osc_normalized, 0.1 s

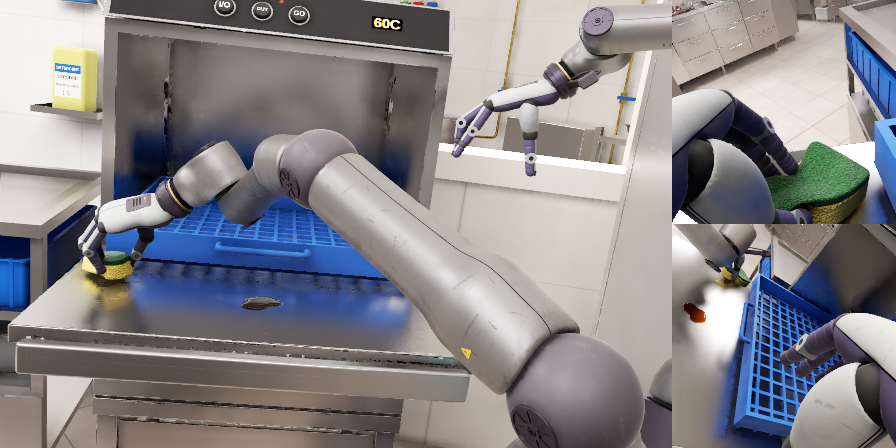R 443 -220 268, 11 7 -99, 82 56 13, 106, tips 16 -12 136, 28 115 137, 5 116 138, -18 116 134. L 802 289 40, 41 -1 -91, -34 -93 -14, 31, tips 17 -27 137, 25 -74 138, 6 -74 138, -14 -71 134. Camera -219 730 405, 72 -65 -24, -65 -75 11

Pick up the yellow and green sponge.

[0.000, 0.000, 0.000, 0.000, 0.000, 0.000, -1.00, 0.000, 0.000, 0.000, 0.000, 0.000, 0.000, 0.000, 0.000, 0.000, 0.000, 0.000, 0.000, -0.088, -0.060, 0.046, 0.006, 0.028, -0.131, 0.65, 0.001, 0.011, -0.002, 0.000, 0.000, 0.000, 0.000, 0.000, 0.000, 0.000, 0.000, 0.000]
